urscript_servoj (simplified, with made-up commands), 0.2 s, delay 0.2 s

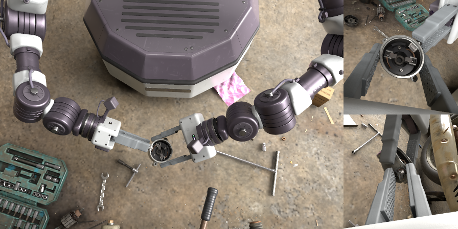R joints 14 29 -20 94 -59 9 140, 464 -36 206, 24 94 -26, 50 11 86, 19. L joints 36 40 -64 103 -29 -5 -125, 474 -13 193, 27 -84 -47, -91 -37 15, 59. Torso joints 93. Camera 609 26 943, -30 -1 -95, -5 100 0
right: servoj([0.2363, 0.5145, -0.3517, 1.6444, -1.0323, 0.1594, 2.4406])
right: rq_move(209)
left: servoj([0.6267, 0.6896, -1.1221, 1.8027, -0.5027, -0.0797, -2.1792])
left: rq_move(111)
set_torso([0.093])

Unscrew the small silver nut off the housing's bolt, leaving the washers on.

right: servoj([0.2361, 0.5142, -0.3520, 1.6465, -1.0314, 0.1566, 2.4478])
right: rq_move(255)
left: servoj([0.6265, 0.6901, -1.1218, 1.8030, -0.5021, -0.0789, -2.1792])
left: rq_move(134)
